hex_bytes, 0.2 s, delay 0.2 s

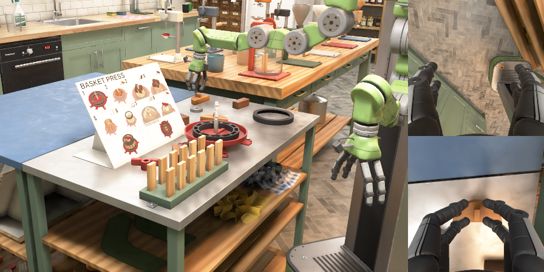R -26 564 2132, -10 99 7, 58 0 81, 23, tips 18 -20 147, 18 19 147, -18 19 147, -18 -20 147. L 415 538 1069, 0 100 0, -33 0 94, 126, tips 18 74 147, 18 -74 147, -18 -74 147, -18 74 147. Base. Camera 630, 1 36 93, 100 -2 0

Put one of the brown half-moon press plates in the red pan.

7FC800818800800800F338008378008007C38018007C580180082E801800800800800800800000800800800800800800800800800800800800800800800
